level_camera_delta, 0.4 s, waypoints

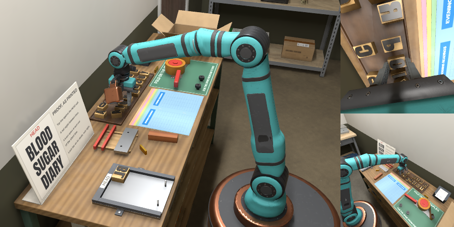R -191 909 1401, 0 100 0, 97 0 -26, 44. Camera 942, 1 57 82, 100 -2 0

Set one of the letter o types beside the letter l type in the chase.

R500471499500500500489
